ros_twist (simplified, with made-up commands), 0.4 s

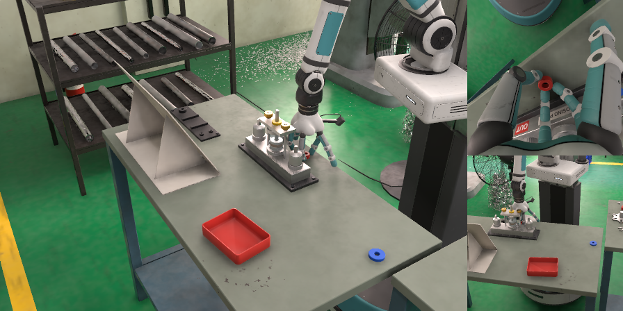R 428 16 15, 0 0 -100, 95 31 0, 27, tips 0 -21 147, 98 -32 140, 13 18 147, -12 17 147, -95 -31 143. Base. Camera 906 1274 857, -16 -83 -54, -98 21 -3

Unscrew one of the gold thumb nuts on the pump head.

twist: {linear: {x: 0.001, y: -0.002, z: 0.154}, angular: {x: 0.03, y: -0.01, z: -0.17}}
gripper: {position: 0.036}
thumb: {thumb_x: 0.000, thumb_y: -0.002, thumb_z: -0.001}
index: {index_x: 0.027, index_y: -0.009, index_z: -0.021}
middle: {middle_x: 0.000, middle_y: 0.001, middle_z: 0.000}
ring: {ring_x: -0.001, ring_y: 0.003, ring_z: 0.000}
little: {little_x: -0.034, little_y: -0.012, little_z: -0.026}
cmd_vel: {linear: {x: 0.000, y: 0.000}, angular: {z: 0.000}}
